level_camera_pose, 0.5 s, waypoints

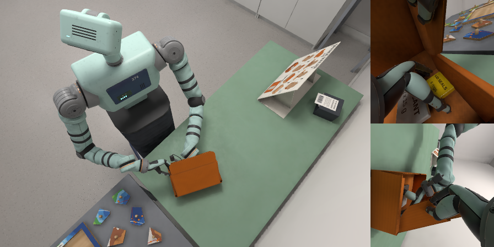R -118 995 193, 60 59 -55, 75 -16 65, 0, tips 13 37 102, 19 48 107, 3 47 104. L -75 1126 170, -35 93 -12, -20 5 98, 81, tips 13 10 103, 18 -87 105, 4 -86 106. Base. Camera 1143, -4 91 41, 100 4 0
R471749298560559445575484565000t500500500i500500500m500500500 L481782293465593488480505598081t500500500i500500500m500500500 B500500500

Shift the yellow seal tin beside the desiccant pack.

R471749298560558446574484565000t502512495i498492497m500494496 L481782293465593488480505598068t500492501i500509500m500509500
